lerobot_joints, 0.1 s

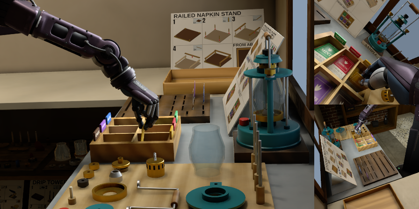R joints 101 119 -129 94 67 -31 26, 216 -591 903, -6 7 -100, 80 -60 -9, 0, tips 12 32 105, 20 43 106, 5 43 106, -8 35 49, -18 34 44. Torso joints 753. Base. Camera -390 -1686 1263, 49 84 -24, 85 -52 -6
{"j1.pos": 101.2, "j2.pos": 119.5, "j3.pos": -129.2, "j4.pos": 93.8, "j5.pos": 67.0, "j6.pos": -31.0, "j7.pos": 26.2, "grip.pos": 0, "thumb_x.pos": 12.4, "thumb_y.pos": 31.7, "thumb_z.pos": 105.0, "index_x.pos": 20.1, "index_y.pos": 43.3, "index_z.pos": 105.9, "middle_x.pos": 4.6, "middle_y.pos": 43.1, "middle_z.pos": 105.8, "ring_x.pos": -8.4, "ring_y.pos": 34.9, "ring_z.pos": 48.6, "little_x.pos": -17.9, "little_y.pos": 33.8, "little_z.pos": 44.2, "t1.pos": 752.5, "forward.pos": 0.0, "left.pos": 0.0, "turn_left.pos": 0.0}

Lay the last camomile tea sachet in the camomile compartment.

{"j1.pos": 101.3, "j2.pos": 119.2, "j3.pos": -129.4, "j4.pos": 93.6, "j5.pos": 67.0, "j6.pos": -30.9, "j7.pos": 26.2, "grip.pos": 0, "thumb_x.pos": 12.9, "thumb_y.pos": 30.6, "thumb_z.pos": 105.1, "index_x.pos": 20.1, "index_y.pos": 44.8, "index_z.pos": 105.9, "middle_x.pos": 4.6, "middle_y.pos": 43.6, "middle_z.pos": 105.9, "ring_x.pos": -8.5, "ring_y.pos": 35.0, "ring_z.pos": 48.3, "little_x.pos": -17.5, "little_y.pos": 33.8, "little_z.pos": 44.2, "t1.pos": 752.5, "forward.pos": 0.0, "left.pos": 0.0, "turn_left.pos": 0.0}
